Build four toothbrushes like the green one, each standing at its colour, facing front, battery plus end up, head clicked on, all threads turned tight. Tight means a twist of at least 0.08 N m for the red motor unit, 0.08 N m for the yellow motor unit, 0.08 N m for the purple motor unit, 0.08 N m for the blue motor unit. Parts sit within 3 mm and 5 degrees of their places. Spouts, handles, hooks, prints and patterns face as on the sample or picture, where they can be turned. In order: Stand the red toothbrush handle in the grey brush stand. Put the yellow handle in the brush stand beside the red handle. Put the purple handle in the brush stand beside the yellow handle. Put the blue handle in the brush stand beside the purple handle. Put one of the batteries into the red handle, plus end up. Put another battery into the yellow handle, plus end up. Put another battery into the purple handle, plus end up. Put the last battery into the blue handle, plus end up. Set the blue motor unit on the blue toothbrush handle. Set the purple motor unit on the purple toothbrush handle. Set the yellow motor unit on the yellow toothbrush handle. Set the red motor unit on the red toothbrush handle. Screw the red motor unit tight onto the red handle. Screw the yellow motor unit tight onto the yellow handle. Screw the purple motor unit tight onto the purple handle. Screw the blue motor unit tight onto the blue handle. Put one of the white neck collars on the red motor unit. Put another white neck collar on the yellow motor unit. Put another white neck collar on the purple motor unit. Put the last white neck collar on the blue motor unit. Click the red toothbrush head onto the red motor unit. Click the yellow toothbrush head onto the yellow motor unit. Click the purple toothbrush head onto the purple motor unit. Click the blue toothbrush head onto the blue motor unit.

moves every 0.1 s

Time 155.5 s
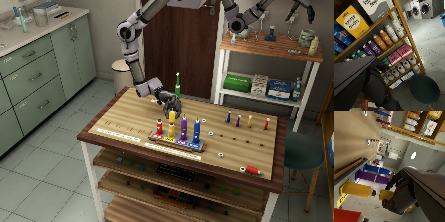C535 R506701522491530405596477484011t515529624i522564625m505545563r488543556l472540551e458616572 L677624633500600500406500535096t515512623i526395624m505394625r484394622l460398603e600633650

hold
hold
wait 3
R499502500500500499500
R499504500499500498500
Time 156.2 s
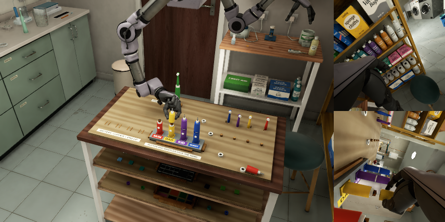C535 R506702522491531405596476484011t515529624i522564625m505545563r488543556l472540551e458616572 L677624633500600500406500535096t515512623i526395624m505394625r484394622l460398603e600633650

R499506500498500496500
R500506500
R499506500
R500506499
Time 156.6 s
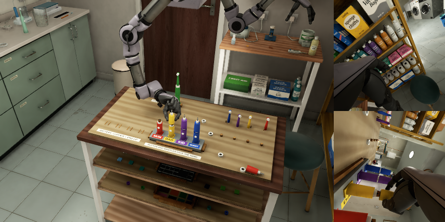C535 R506704522492529405595473484011t515529624i522564625m505545563r488543556l472540551e460619571 L677624633500600500406500535096t515512623i526395624m505394625r484394622l460398603e600633650

R500506500
R500506500
R500506500
R500506500
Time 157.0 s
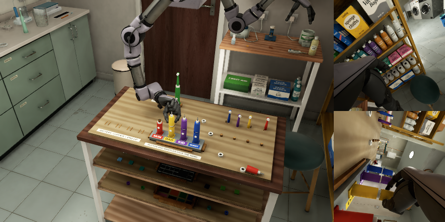C535 R506706521492529405595473484011t515529624i522564625m505545563r488543556l472540551e462620570 L677624633500600500406500535096t515512623i526395624m505394625r484394622l460398603e600633650

R500505500
hold
R500500500
hold
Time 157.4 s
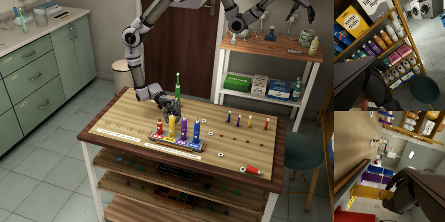C535 R506707522492529405595473484011t515529624i522564625m505545563r488543556l472540551e463621570 L677624633500600500406500535096t515512623i526395624m505394625r484394622l460398603e600633650

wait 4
Rt504522493i498479492
R500499500t502510497i499490497
Rt501500500i500501500
Rt500499500
hold
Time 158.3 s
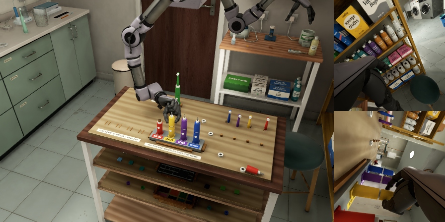C535 R506707522492529405595473484014t515527624i522566625m505545563r488543556l472540551e463621570 L677624633500600500406500535096t515512623i526395624m505394625r484394622l460398603e600633650

Rt500499500i500500499
Rt500499500i500501500
Rt500494500i500506500m500499502r500499502l500499501
Rt500491500i501509501m500499505r500499505l500499504
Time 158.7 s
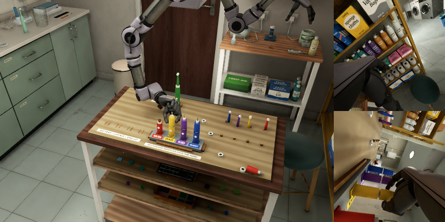C535 R506707522492529405595473484019t515523624i523570625m505545564r488542557l472539552e463621570 L677624633500600500406500535096t515512623i526395624m505394625r484394622l460398603e600633650

Rt500493500m500498507r500499505l500499504
Ri500503500m500499507r500499506l500499505
Rm500500505r500499505l500499504
Ri500499500m500500503r500499504l500499504
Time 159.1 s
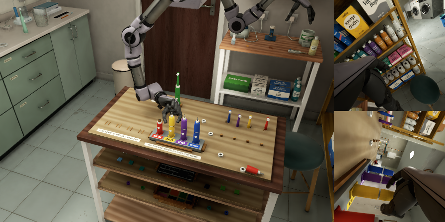C535 R506707522492529405595473484026t515518624i523575625m505543572r489541564l473538558e463621570 L677624633500600500406500535096t515512623i526395624m505394625r484394622l460398603e600633650

Rm500500502
R500494500
R500486500
R499477500
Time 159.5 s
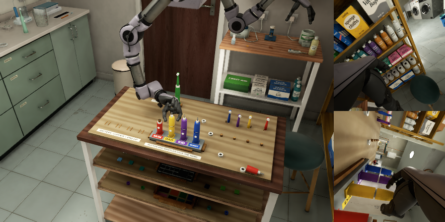C535 R506703522492529405595473484026t515518624i523574626m505543574r489540566l473538559e461619571 L677624633500600500406500535096t515512623i526395624m505394625r484394622l460398603e600633650

R500471499
R504464495503501504500
R511458487507502510500
R520462479511502513500
